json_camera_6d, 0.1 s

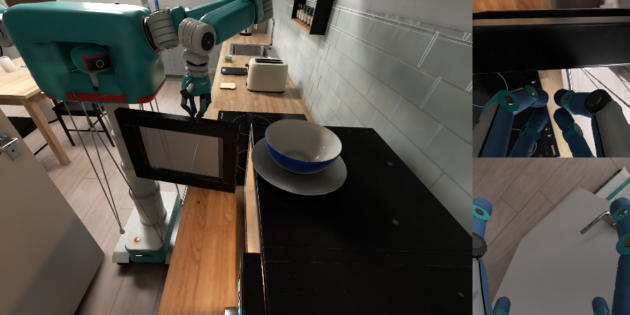R -1115 -291 477, -4 77 64, 100 4 2, 126, tips 0 -73 123, 72 0 123, 0 72 123, -72 0 123. L -123 -140 666, -14 70 70, -83 31 -47, 12, tips 0 13 123, 13 0 123, 0 -12 123, -13 0 123. Camera 1510, 4 -77 -64
{"right": {"position": [-1.115, -0.291, 0.477], "rotation": [0.007, -0.638, 0.770, 0.999, 0.039, 0.023], "gripper": 0.126, "thumb": [0.000, -0.073, 0.123], "index": [0.072, 0.000, 0.123], "middle": [0.000, 0.072, 0.123], "ring": [-0.072, 0.000, 0.123]}, "left": {"position": [-0.123, -0.140, 0.666], "rotation": [0.544, 0.641, -0.541, -0.828, 0.306, -0.470], "gripper": 0.012, "thumb": [0.000, 0.013, 0.123], "index": [0.013, 0.000, 0.123], "middle": [0.000, -0.012, 0.123], "ring": [-0.013, 0.000, 0.123]}}

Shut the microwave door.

{"right": {"position": [-1.115, -0.291, 0.477], "rotation": [0.007, -0.637, 0.771, 0.999, 0.039, 0.023], "gripper": 0.126, "thumb": [0.000, -0.073, 0.123], "index": [0.072, 0.000, 0.123], "middle": [0.000, 0.072, 0.123], "ring": [-0.072, 0.000, 0.123]}, "left": {"position": [-0.131, -0.125, 0.670], "rotation": [0.551, 0.637, -0.539, -0.823, 0.304, -0.480], "gripper": 0.013, "thumb": [0.000, 0.013, 0.123], "index": [0.013, 0.000, 0.123], "middle": [0.000, -0.013, 0.123], "ring": [-0.013, 0.000, 0.123]}}
